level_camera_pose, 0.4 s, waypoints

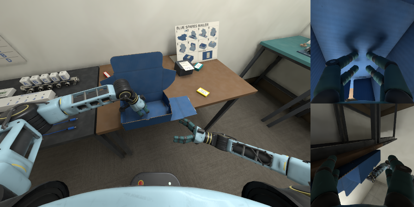R 133 549 250, -93 8 37, -37 -8 -92, 112, tips 19 -66 131, 19 66 131, -19 66 131, -19 -66 131. L -66 499 348, 29 93 21, -42 -7 90, 16, tips 19 16 131, 19 -16 131, -19 -17 131, -19 17 131. Base. Head 0 52. Camera 1345, 0 78 62, 100 0 0
R533637312407508537463492408112t500500500i500500500m500500500r500500500 L484625337529593521458493590016t500500500i500500500m500500500r500500500 B500500500 E500500

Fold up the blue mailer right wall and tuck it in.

R528618317407512535465505407112 L484627337530593521458493590039i500477504
